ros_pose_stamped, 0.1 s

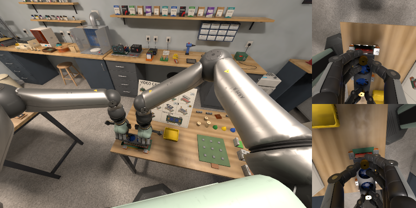R 427 -6 87, -3 2 -100, -92 38 4, 19, tips 0 -17 144, 23 10 145, 0 19 147, -23 10 145. L 476 121 86, -3 2 -100, 92 -38 -4, 19, tips 0 17 144, 23 -12 145, 0 -19 147, -23 -11 145. Base. Head -10 46. Camera 136 -14 699, 68 -12 -72, -17 -98 0
right_pose: {position: {x: 0.4273, y: -0.0059, z: 0.0869}, orientation: {x: 0.555, y: -0.832, z: -0.017, w: 0.008}}
right_gripper: {position: 0.0187}
right_thumb: {thumb_x: 0.0000, thumb_y: -0.0170, thumb_z: 0.1442}
right_index: {index_x: 0.0230, index_y: 0.0101, index_z: 0.1447}
right_middle: {middle_x: 0.0000, middle_y: 0.0194, middle_z: 0.1471}
right_ring: {ring_x: -0.0230, ring_y: 0.0102, ring_z: 0.1447}
left_pose: {position: {x: 0.4762, y: 0.1206, z: 0.0860}, orientation: {x: -0.832, y: -0.555, z: 0.009, w: 0.016}}
left_gripper: {position: 0.0187}
left_thumb: {thumb_x: 0.0000, thumb_y: 0.0171, thumb_z: 0.1442}
left_index: {index_x: 0.0230, index_y: -0.0119, index_z: 0.1446}
left_middle: {middle_x: 0.0000, middle_y: -0.0193, middle_z: 0.1472}
left_ring: {ring_x: -0.0230, ring_y: -0.0115, ring_z: 0.1449}
base: {forward: 0.0000, left: 0.0000, turn_left: 0.000}
head: {pan: -0.174, tilt: 0.804}

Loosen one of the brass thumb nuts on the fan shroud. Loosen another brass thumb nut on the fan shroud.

right_pose: {position: {x: 0.4274, y: -0.0055, z: 0.0861}, orientation: {x: 0.740, y: -0.673, z: -0.015, w: 0.013}}
right_gripper: {position: 0.0039}
right_thumb: {thumb_x: 0.0000, thumb_y: -0.0130, thumb_z: 0.1432}
right_index: {index_x: 0.0230, index_y: 0.0131, index_z: 0.1457}
right_middle: {middle_x: 0.0000, middle_y: 0.0124, middle_z: 0.1451}
right_ring: {ring_x: -0.0230, ring_y: 0.0132, ring_z: 0.1457}
left_pose: {position: {x: 0.4751, y: 0.1210, z: 0.0861}, orientation: {x: -0.673, y: -0.740, z: 0.013, w: 0.013}}
left_gripper: {position: 0.0037}
left_thumb: {thumb_x: 0.0000, thumb_y: 0.0131, thumb_z: 0.1432}
left_index: {index_x: 0.0230, index_y: -0.0134, index_z: 0.1455}
left_middle: {middle_x: 0.0000, middle_y: -0.0113, middle_z: 0.1453}
left_ring: {ring_x: -0.0230, ring_y: -0.0118, ring_z: 0.1451}
base: {forward: -0.0001, left: -0.0001, turn_left: 0.000}
